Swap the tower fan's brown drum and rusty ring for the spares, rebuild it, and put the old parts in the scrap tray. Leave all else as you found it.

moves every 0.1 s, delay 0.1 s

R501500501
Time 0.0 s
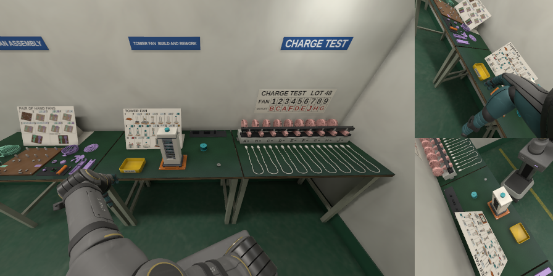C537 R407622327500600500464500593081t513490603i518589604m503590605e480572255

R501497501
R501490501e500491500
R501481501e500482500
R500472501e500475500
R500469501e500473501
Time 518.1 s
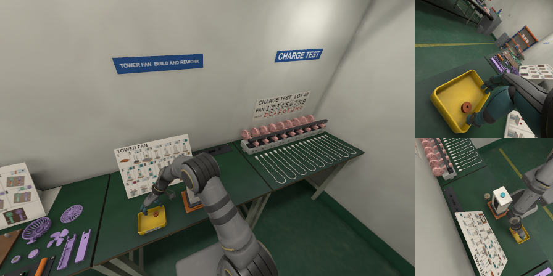C537 R431673339499600500414500450060t513503605i520576605m506576606e494574314

R526449515e519474482
R529443517499502500500t500499500e521474480
R530441517499502500500e521476480
R531440517499502500500
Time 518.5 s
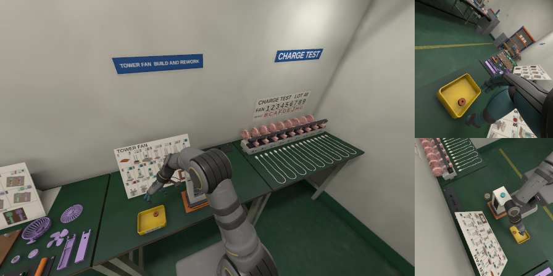C537 R439657344499600500413499451061t513502605i520576605m506576606e499567309

R531441518
R532441518500502499500
R533442519500502499500
R536445520500502499500
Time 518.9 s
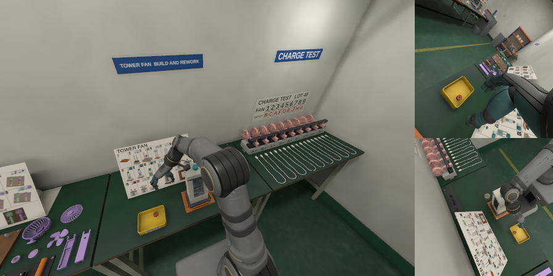C537 R451634351499600501412500453062t513502605i520576605m506576606e508559302

R539449523499502500500
R545458526499503500500
R551468530499503500500
R556480532500504500500
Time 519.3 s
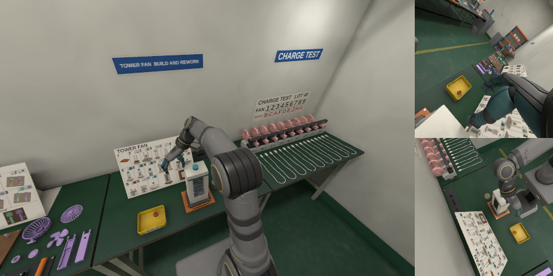C537 R464620358499600500410499456062t513502605i520576605m506576606e512558300

R558489533500503500500
R559491533500504500500
R558491533
R556496532500503499500
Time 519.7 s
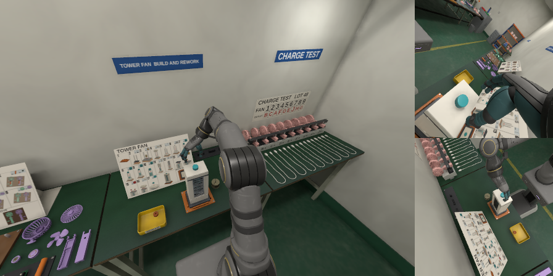C537 R486614371499600500408499460062t513502605i520576605m506576606e517560307

R553507531500503499500
R549524528500504499500
R543538525500503500500
R534551520500502500500e507520524
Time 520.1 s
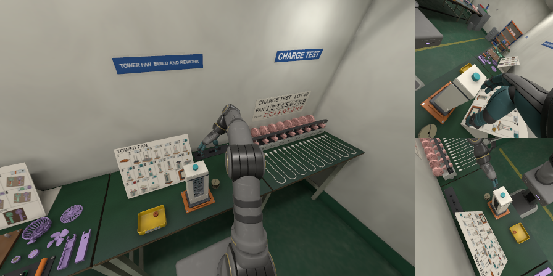C537 R503620381499600500407499464062t513502605i520576605m506576606e522566316

R525559515500502500500e504520521
R514564508
R507567503
R502568500
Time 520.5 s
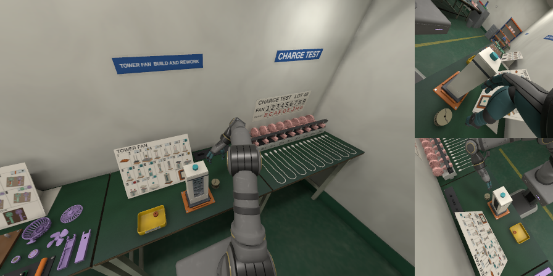C537 R510642384499600500406499465062t513502605i520576605m506576606e523573323

R500568500
R499567500
R500565500
R500554500
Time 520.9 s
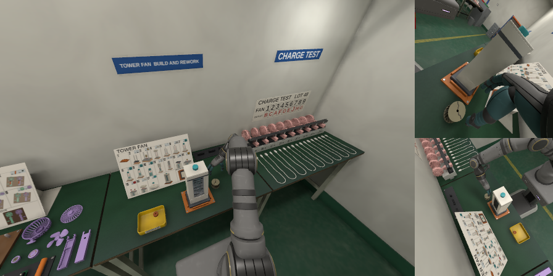C537 R510663384499600499406499465062t513502605i520576605m506576606e523579328

R500540500
R500523500
R500511500
R500504500
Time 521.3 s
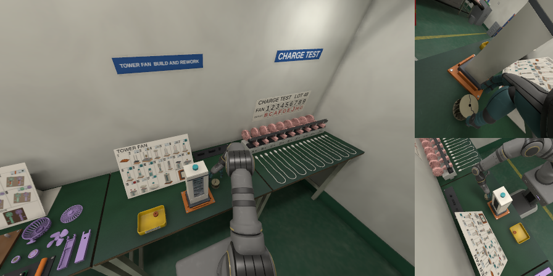C537 R510677384499600500406499465062t513502605i520576605m506576606e524587332

hold
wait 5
R499500499
hold
hold
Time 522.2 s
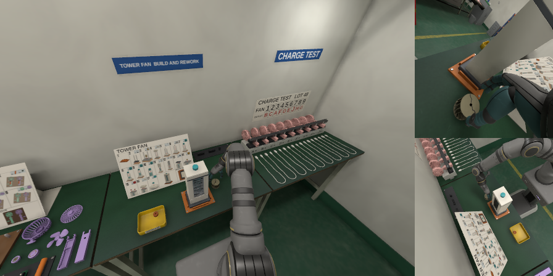C537 R510677384500600500406499465062t513502605i520576605m506576606e524587332

R500499500
hold
hold
R501508500e496505502
R501515500
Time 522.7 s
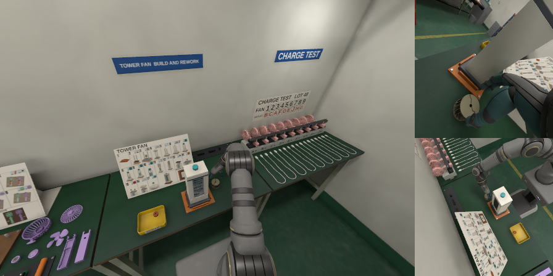C537 R510677384499600500406499465062t513502605i520576605m506576606e524587332

R501520500
R501519501
R501517500
R501515500
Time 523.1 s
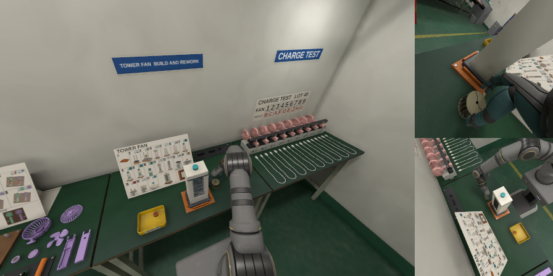C537 R510683384499600500406499465062t513502605i520576605m506576606e523590334

R500510500
hold
hold
hold
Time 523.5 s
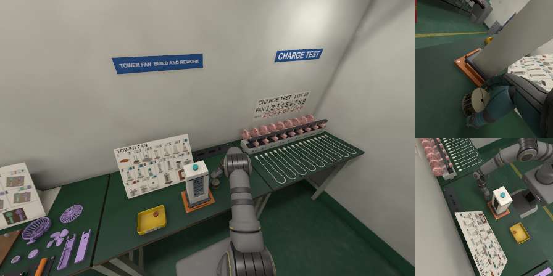C537 R510687384499600500406499465062t513502605i520576605m506576606e524593335

Rt500501500i500498500m500497500
Rt500503500i500496500m500495500
Ri500495500
Rt500503500i500495500m500495500
Rt500503500i500495500m500495500
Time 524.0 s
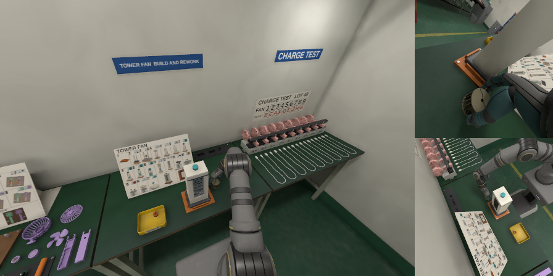C537 R510687384499600500406499465054t513504605i520572605m505571606e524593335

Ri500495500m500495500
Rt500503500i500495500m500494500
Rt500503500i500495500m500494500
Ri500495500m500494500
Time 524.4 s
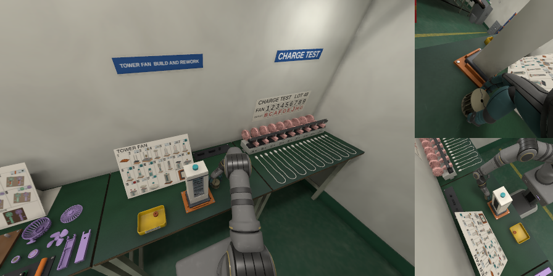C537 R510687384499600500406499465046t513507605i520566605m505565606e524593335

Rt500498500i500495500m500500499
Rt500502500i500499500m500498499
Rt500508500i499499500m500496499
Rt500514499i499497499m500494498
hold
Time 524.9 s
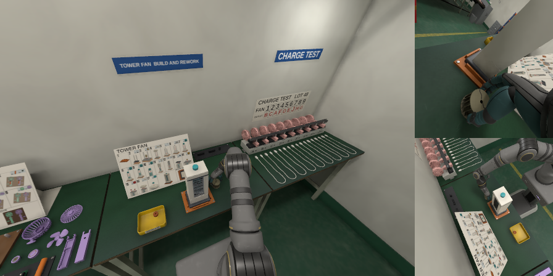C537 R510687384499600500406499465044t513506605i520564606m505563605e524593335

R500498500i500495499m500493498
R500490500i500494499
R500479500
R501463500t501511499
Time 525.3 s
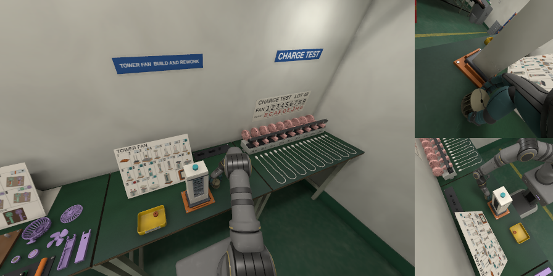C537 R510685384499600500406499465043t513507605i520564605m506563605e524591334

R501450500
R500440500
R500435500
R500433500
